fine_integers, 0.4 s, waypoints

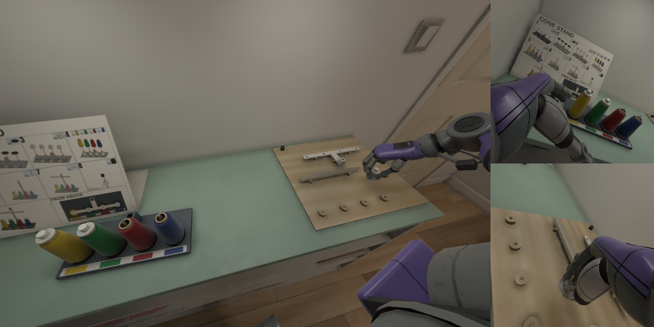R 266 -580 78, -1 -1 -100, 88 48 -1, 8, tips 15 33 124, 24 56 125, 6 56 125, -10 41 60. L 336 394 176, 6 -86 -50, -100 -7 0, 96, tips 15 12 123, 21 -106 124, 4 -106 125, -13 -107 122. Base. Head -29 46. Camera 164 -39 491, 61 -34 -72, -48 -87 0
26609,-58027,7825,-16024,-27012,170,780,1513,3297,12418,2411,5600,12533,623,5553,12488,-980,4068,6034,33649,39440,17555,16489,-15340,9540,9600,1504,1204,12307,2108,-10569,12422,399,-10624,12529,-1252,-10687,12156,0,0,0,-5056,7998

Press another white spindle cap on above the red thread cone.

30668,-48426,9442,-14940,-27634,3,0,1613,4497,12018,2201,4883,12311,623,5053,12188,-980,4171,5718,33640,39468,17560,16487,-15339,9541,9600,1504,1204,12307,2108,-10569,12422,399,-10624,12529,-1253,-10687,12156,-17,-11,-3,-5031,7993
